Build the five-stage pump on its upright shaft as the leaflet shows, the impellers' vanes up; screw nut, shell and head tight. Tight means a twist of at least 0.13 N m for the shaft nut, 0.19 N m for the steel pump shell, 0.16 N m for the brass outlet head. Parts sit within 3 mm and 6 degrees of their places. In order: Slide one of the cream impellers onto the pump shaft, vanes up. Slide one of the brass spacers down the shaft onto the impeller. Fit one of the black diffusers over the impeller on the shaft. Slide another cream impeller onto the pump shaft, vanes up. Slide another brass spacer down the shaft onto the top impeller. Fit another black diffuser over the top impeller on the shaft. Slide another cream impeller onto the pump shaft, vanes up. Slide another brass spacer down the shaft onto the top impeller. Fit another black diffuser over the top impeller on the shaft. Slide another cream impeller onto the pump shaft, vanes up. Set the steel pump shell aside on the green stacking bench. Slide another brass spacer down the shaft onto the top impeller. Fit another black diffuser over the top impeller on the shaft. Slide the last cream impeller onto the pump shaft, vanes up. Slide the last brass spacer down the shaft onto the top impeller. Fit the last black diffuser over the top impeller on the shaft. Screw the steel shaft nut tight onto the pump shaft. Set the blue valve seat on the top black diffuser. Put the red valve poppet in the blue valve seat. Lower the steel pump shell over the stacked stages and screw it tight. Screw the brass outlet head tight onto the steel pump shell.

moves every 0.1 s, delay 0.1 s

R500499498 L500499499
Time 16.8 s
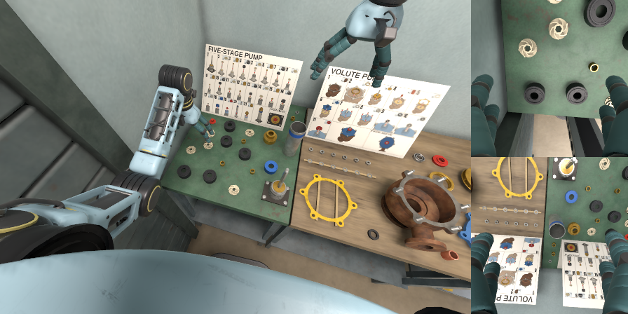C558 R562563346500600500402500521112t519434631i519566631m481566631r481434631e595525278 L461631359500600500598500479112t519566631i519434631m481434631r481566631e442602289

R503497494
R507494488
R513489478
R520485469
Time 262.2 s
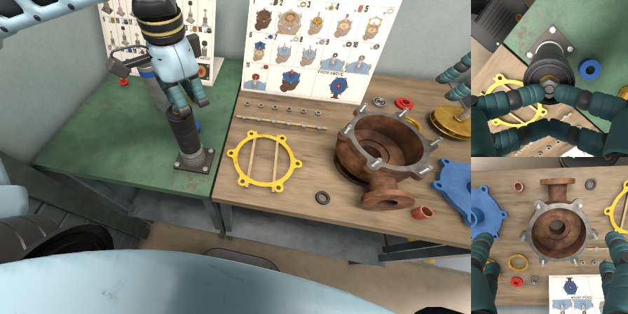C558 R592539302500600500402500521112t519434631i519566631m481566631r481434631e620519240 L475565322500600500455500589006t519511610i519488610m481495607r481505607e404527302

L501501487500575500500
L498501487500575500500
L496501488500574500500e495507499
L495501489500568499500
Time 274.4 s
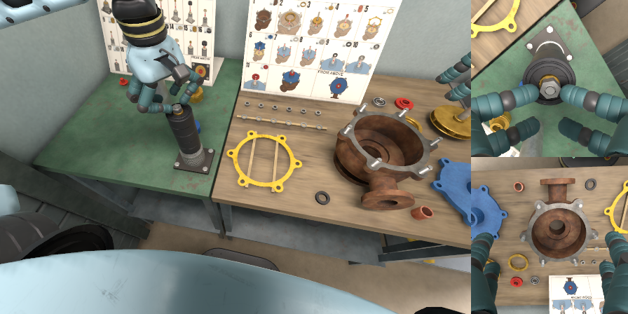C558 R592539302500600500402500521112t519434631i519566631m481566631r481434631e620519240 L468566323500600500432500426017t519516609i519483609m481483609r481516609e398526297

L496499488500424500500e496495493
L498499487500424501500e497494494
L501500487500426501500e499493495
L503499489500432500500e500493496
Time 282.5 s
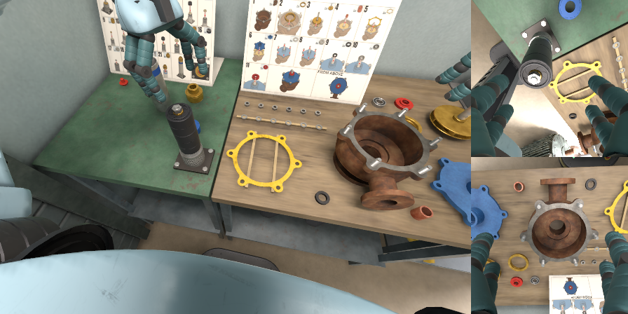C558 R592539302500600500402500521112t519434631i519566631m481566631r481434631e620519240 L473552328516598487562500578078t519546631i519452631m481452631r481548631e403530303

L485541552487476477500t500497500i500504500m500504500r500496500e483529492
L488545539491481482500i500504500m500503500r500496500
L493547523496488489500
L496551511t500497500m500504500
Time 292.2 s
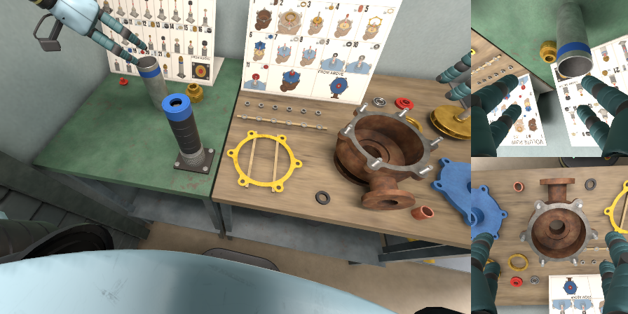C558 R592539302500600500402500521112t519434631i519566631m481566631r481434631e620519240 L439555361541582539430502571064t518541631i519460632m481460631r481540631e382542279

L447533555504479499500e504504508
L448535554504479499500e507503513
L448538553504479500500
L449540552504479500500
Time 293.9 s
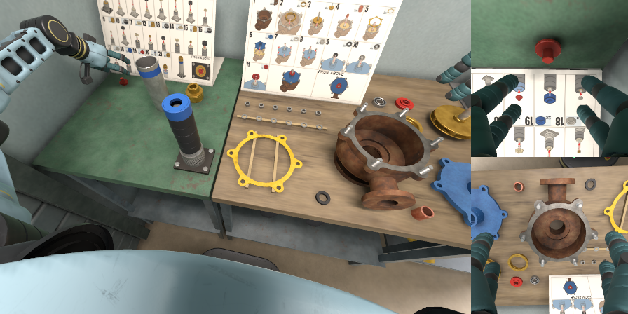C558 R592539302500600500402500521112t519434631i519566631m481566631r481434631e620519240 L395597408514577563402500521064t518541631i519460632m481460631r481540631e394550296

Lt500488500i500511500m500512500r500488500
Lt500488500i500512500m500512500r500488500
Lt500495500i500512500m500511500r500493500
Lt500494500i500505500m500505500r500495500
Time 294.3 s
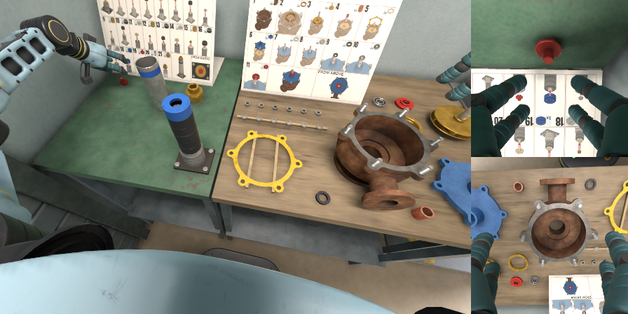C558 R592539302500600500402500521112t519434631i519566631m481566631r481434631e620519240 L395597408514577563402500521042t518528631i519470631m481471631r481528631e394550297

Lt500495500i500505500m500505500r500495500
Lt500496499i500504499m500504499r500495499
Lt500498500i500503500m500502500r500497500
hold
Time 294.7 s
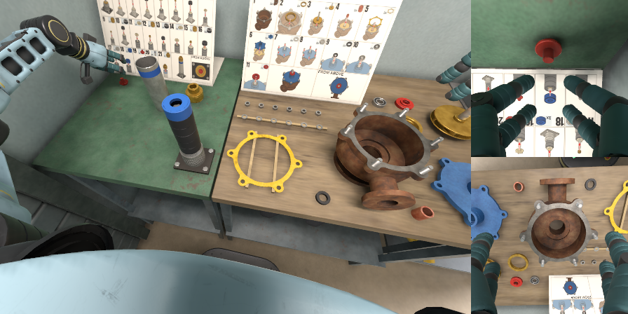C558 R592539302500600500402500521112t519434631i519566631m481566631r481434631e620519240 L395597408514577563402500521028t518522631i519477631m481478631r481522631e394550297

hold
L501503499
L502508498
L502514498
L501518499
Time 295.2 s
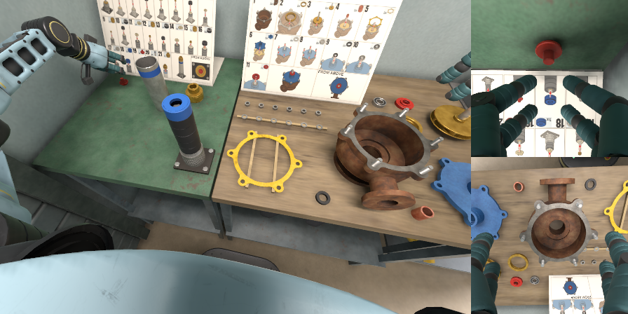C558 R592539302500600500402500521112t519434631i519566631m481566631r481434631e620519240 L395598408514577563402500521026t518521631i519479631m481479631r481521631e394551297

L501516499
L501513499
L501507499
hold
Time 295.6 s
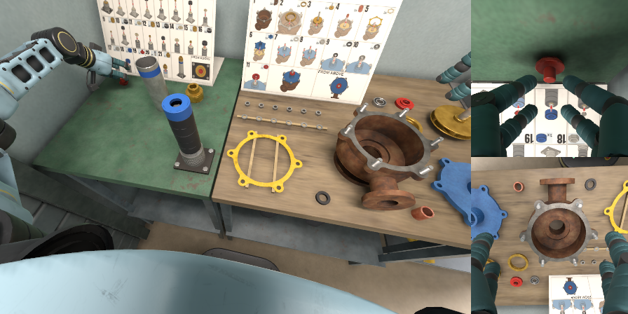C558 R592539302500600500402500521112t519434631i519566631m481566631r481434631e620519240 L395604408514577563402500521026t518521631i519479631m481479631r481521631e395553297

hold
hold
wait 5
Lt500494500i500505500m500505500r500495500
hold
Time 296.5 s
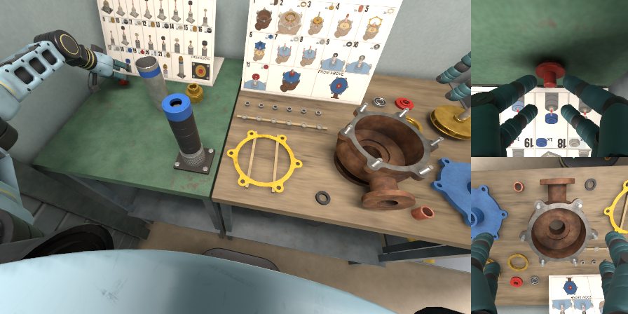C558 R592539302500600500402500521112t519434631i519566631m481566631r481434631e620519240 L396605408514577563402500521026t518521631i519479631m481479631r481521631e395553297

Lt500494500i500505500r500495500
Lt500494500i500505500m500505500r500495500
Lt500494500i500505500m500505500r500495500
Lt500494500i500505500r500495500
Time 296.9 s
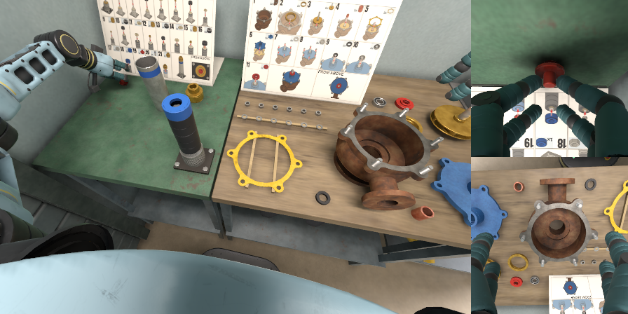C558 R592539302500600500402500521112t519434631i519566631m481566631r481434631e620519240 L396605408514577563402500521012t518513631i519485631m481485631r481515631e395553297

Lt500499500i500501500m500505500r500495500
Lt500500499m500505500r500495500
Lm500505500r500495500
Lm500505500r500495500
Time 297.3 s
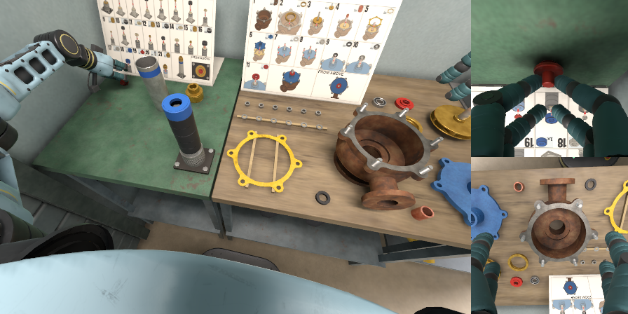C558 R592539302500600500402500521112t519434631i519566631m481566631r481434631e620519240 L396605408514577563402500521011t518512632i519485632m481490631r481509631e395553297

Lm500505500r500495500
Lt500497499i500505498m500502499r500497499
Lt500496499i500507498m500504498r500496498
hold
Lt500496499r500496498
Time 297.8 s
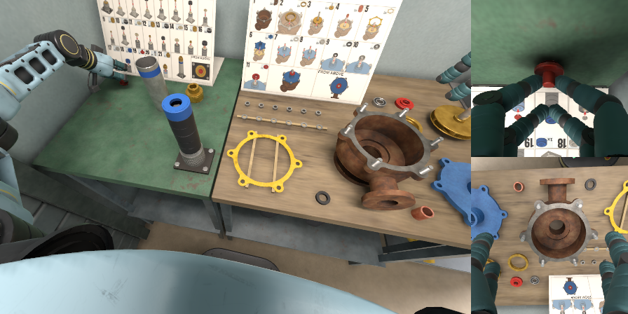C558 R592539302500600500402500521112t519434631i519566631m481566631r481434631e620519240 L396605408514577563402500521010t518512631i519486631m481493631r481506632e395553297

Lr500496498
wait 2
L501488498
L503477495500501500500
L510462488500503500500e488483489
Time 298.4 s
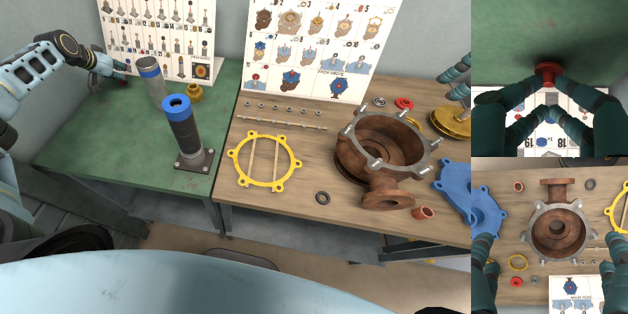C558 R592539302500600500402500521112t519434631i519566631m481566631r481434631e620519240 L396604408514577563402500521009t518512631i519486631m481493631r481506631e395553297

L518453480500507500500
L528448469500511500500
L535448460500515500500
L541451454500518500500
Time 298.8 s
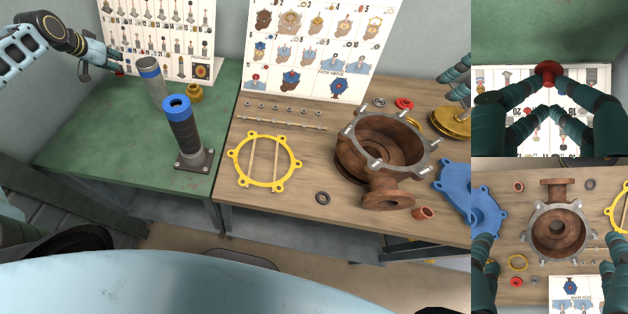C558 R592539302500600500402500521112t519434631i519566631m481566631r481434631e620519240 L399593404516577562403500525009t518512631i519487631m481493631r481506631e389547291

L545454451500520500500i500507498m500505498r500495498
L547457448499520500500t500495498i500508497
L549460447499521499500r500494497
L550462445499521499500
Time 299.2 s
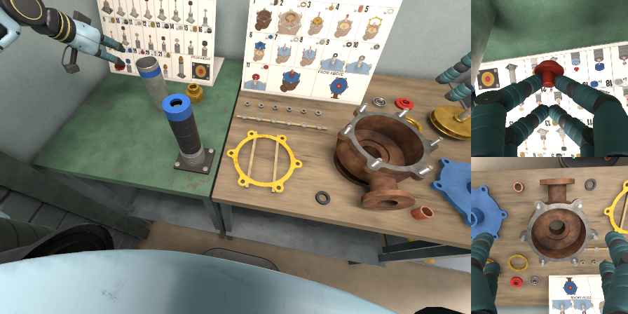C558 R592539302500600500402500521112t519434631i519566631m481566631r481434631e620519240 L415575387529576558411499546009t518512631i519487632m481493631r481506631e383545281

L550465445499522499500
L550467444499522500500
L551468444499523500500
L551470443499523500500
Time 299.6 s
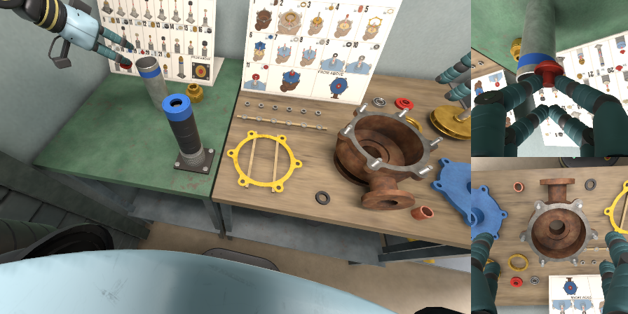C558 R592539302500600500402500521112t519434631i519566631m481566631r481434631e620519240 L429564371540576551422499563008t518512631i519487631m481493631r481506631e380544275

L552472442499523499500
L552474442499523499500
L552476441499523499500
L552478441499523500500
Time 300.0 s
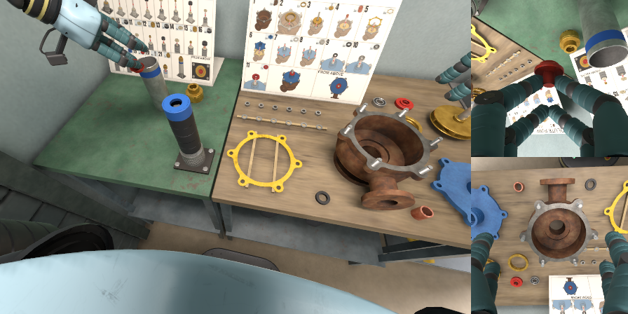C558 R592539302500600500402500521112t519434631i519566631m481566631r481434631e620519240 L449554350552577538442499582008t518512631i519487631m481493631r481506631e379543273

L551481442499523500500
L547487447499521500500
L541493453499519499500e506492510
L531500464499514499500
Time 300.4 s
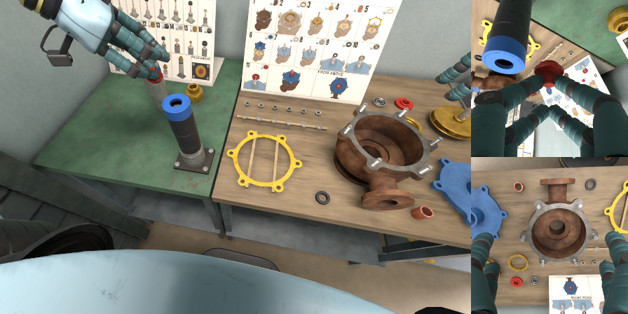C558 R592539302500600500402500521112t519434631i519566631m481566631r481434631e620519240 L466547331559577524464499593008t518512631i519487631m481493631r481506631e380541276

L521505475499510499500
L511506486
Li500506498r500496498
L502501497t500496498m500504498
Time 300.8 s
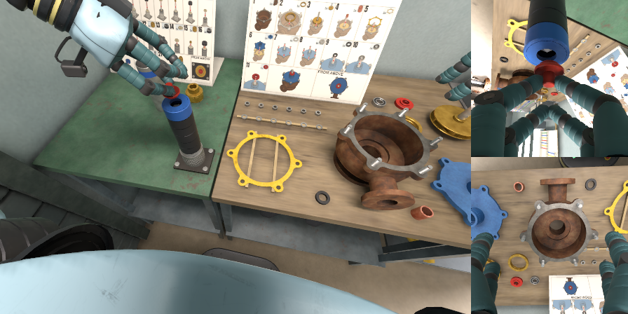C558 R592539302500600500402500521112t519434631i519566631m481566631r481434631e620519240 L474548322562577515476500597008t518512631i519487631m481493631r481506631e381540278

hold
Lt500496499
hold
L499500499
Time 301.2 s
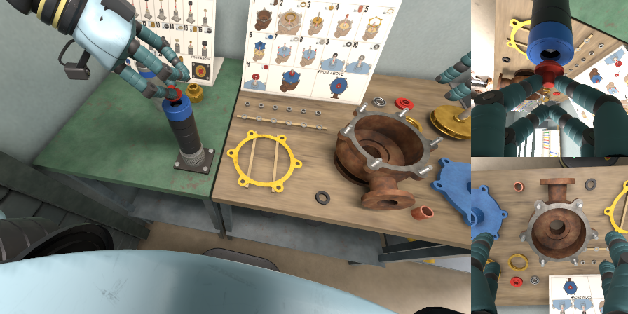C558 R592539302500600500402500521112t519434631i519566631m481566631r481434631e620519240 L475549321563577514477500597009t518512631i519487632m481493631r481506631e381540278

L498501499
L498504500
L498508499
L499510499
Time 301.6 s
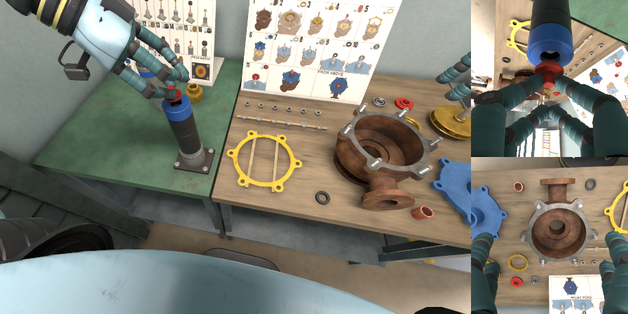C558 R592539302500600500402500521112t519434631i519566631m481566631r481434631e620519240 L474549321563577514477501597009t518512631i519487632m481493631r481506631e381540277

L500510499
L500508499
L500505499
L499503499
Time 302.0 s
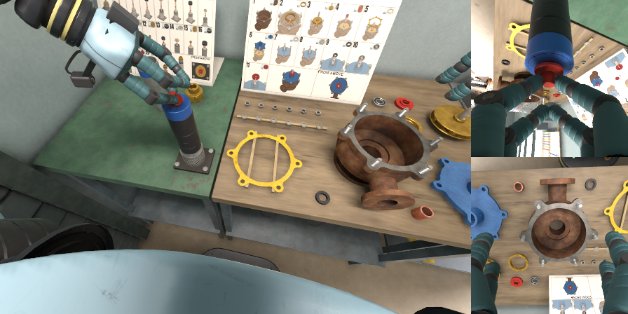C558 R592539302500600500402500521112t519434631i519566631m481566631r481434631e620519240 L474552321563577514477501597009t518512631i519487632m481493631r481506631e380541276

hold
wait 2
L500500499t500498499i500503499m500502499r500498499
L500499499t501500500i500500501m500501500r500501500
L500498499t500502500i500498500m500498500r500502500
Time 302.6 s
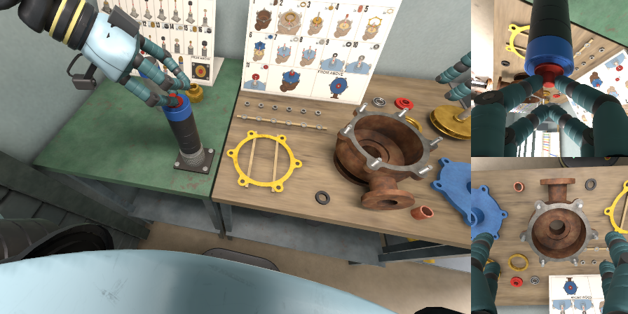C558 R592539302500600500402500521112t519434631i519566631m481566631r481434631e620519240 L474553321563577514477501597009t518512631i519487631m481493631r481506631e380541276

L500496499t500504500i500496500m500496500r500504500
L499490500501499500500t500511500i500490499m500487500r500513500
L498483502500497501500t500521499i500479499m500476500r500524500
L495481507499491504500t500525499i500475499m500470500r500530500
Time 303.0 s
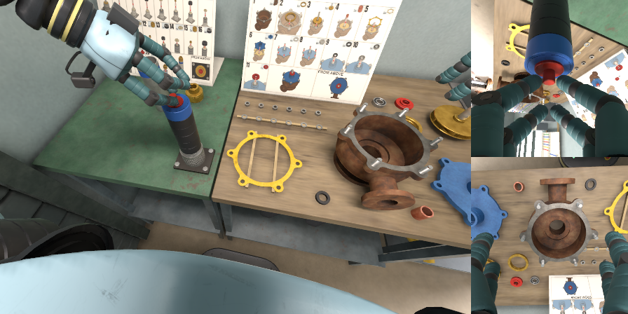C558 R592539302500600500402500521112t519434631i519566631m481566631r481434631e620519240 L474552321562577514477500597017t519516631i519483632m481489631r481510631e380541276

L491484513498484507500i500481499r500524500
L486490522496474510500t500510500
L482496529494466512500i500496500
L478502535491460514500
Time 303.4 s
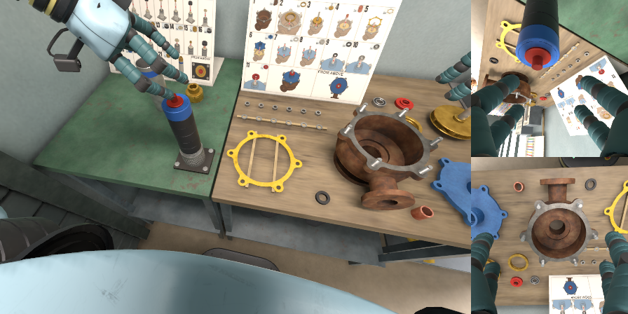C558 R592539302500600500402500521112t519434631i519566631m481566631r481434631e620519240 L471547326554581522462501592064t519540631i519460631m481462631r481538631e383538280

L476507539489456515500
L475511541487454514500
L475513542486454512500e524485527
L474515543484454510500
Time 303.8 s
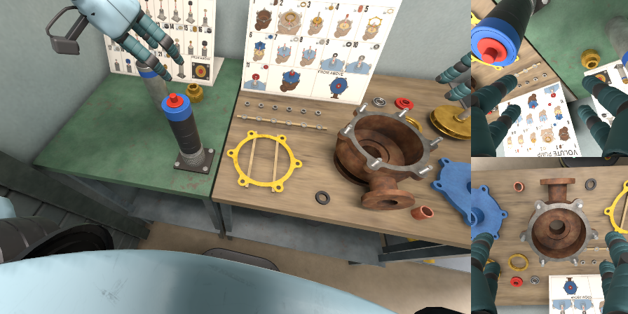C558 R592539302500600500402500521112t519434631i519566631m481566631r481434631e620519240 L463549338528591530424502565066t519541631i519459631m481459631r481541631e389534289

L473517543483454508500
L472519544482453506500
L472521544482453504500
L471522544481454501500
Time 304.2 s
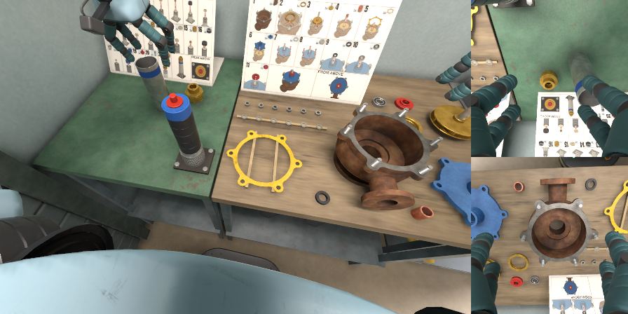C558 R592539302500600500402500521112t519434631i519566631m481566631r481434631e620519240 L454554353505598519401502517066t519541631i519459631m481459631r481541631e397531298

L471523543482455498500
L472524540484458496500
L475523535487462496500
L480520527490470496500
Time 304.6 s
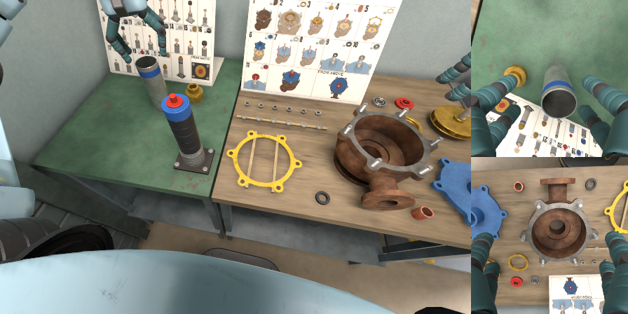C558 R592539302500600500402500521112t519434631i519566631m481566631r481434631e620519240 L444561367502600498406501465066t519541631i519459631m481459631r481541631e407531306

L486517519494479497500
L492511510497488498500
L496506504
hold
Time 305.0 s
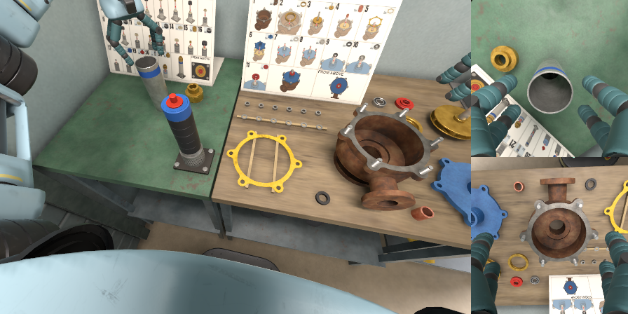C558 R592539302500600500402500521112t519434631i519566631m481566631r481434631e620519240 L439567374508599489419500441066t519541631i519459631m481459631r481541631e414533310

L499500499501499500500
L499500499
hold
L500502499
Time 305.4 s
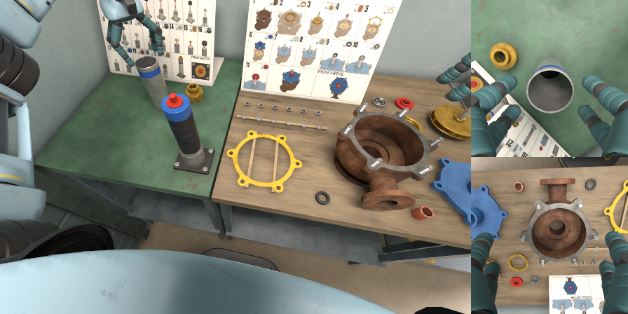C558 R592539302500600500402500521112t519434631i519566631m481566631r481434631e620519240 L439568375508599489421500439066t519541631i519459631m481459631r481541631e414533310

L499507499e500501501
L499514499e497503499
L499520498
L499525498
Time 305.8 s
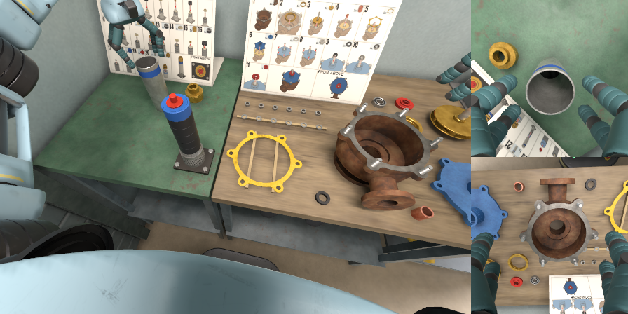C558 R592539302500600500402500521112t519434631i519566631m481566631r481434631e620519240 L438570375508599489421500439066t519541631i519459631m481459631r481541631e413534310

L499527498
L500525499
L500520499
L500513499
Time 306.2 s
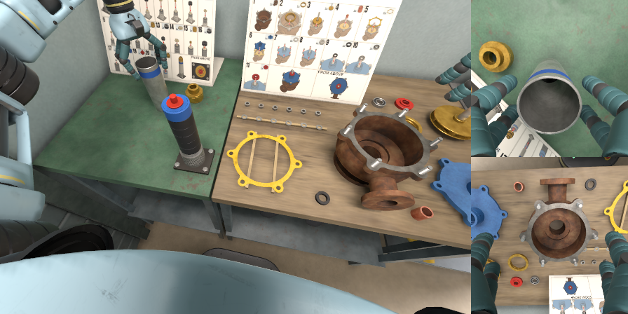C558 R592539302500600500402500521112t519434631i519566631m481566631r481434631e620519240 L438579375508599489421500439066t519541631i519459631m481459631r481541631e411537309

hold
hold
hold
hold
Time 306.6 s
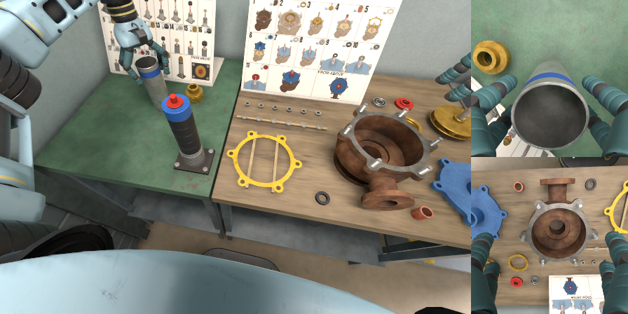C558 R592539302500600500402500521112t519434631i519566631m481566631r481434631e620519240 L438582375508599489421500439066t519541631i519459631m481459631r481541631e410539309

Lt500488500i500512500m500513500r500488500
hold
Lt500488500i500512500m500512500r500488500
Lt500488500i500512500m500512500r500488500
Lt500497499i500504499m500504499r500496499
